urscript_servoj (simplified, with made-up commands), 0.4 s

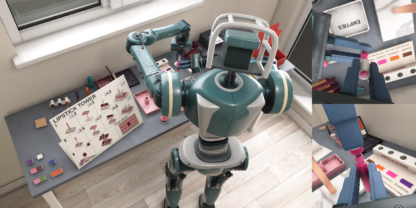R joints 64 17 -98 65 -10 30 -108, 517 106 138, 9 95 -29, 100 -9 0, 16. L joints 93 25 -102 83 -86 80 55, 517 108 204, 0 0 -100, 3 100 0, 16. Torso joints 480. Base. Camera -686 321 1366, 60 -5 -80, -4 -100 2
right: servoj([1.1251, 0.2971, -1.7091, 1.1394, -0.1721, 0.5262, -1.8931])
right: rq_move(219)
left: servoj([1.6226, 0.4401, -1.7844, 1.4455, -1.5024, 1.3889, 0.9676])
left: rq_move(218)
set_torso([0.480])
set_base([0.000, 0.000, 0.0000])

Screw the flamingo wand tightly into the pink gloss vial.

right: rq_move(254)
left: servoj([1.6083, 0.4405, -1.7911, 1.4436, -1.5132, 1.3749, 0.9671])
left: rq_move(255)
set_base([0.000, 0.000, -0.0001])
